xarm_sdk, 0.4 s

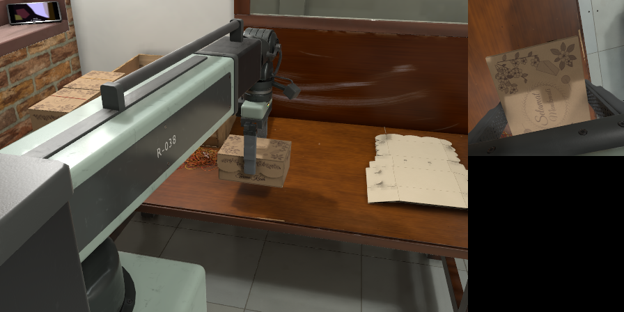R 694 -78 104, 1 1 -100, -100 1 -1, 106. Camera -237 -256 592, 86 21 -46, 24 -97 0
arm.set_servo_cartesian([694.5, -77.8, 104.0, -179.7, 0.3, -90.8])
arm.set_gripper_position(821)

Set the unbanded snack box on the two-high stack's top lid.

arm.set_servo_cartesian([694.6, -77.9, 152.5, -179.7, 0.2, -90.8])
arm.set_gripper_position(794)
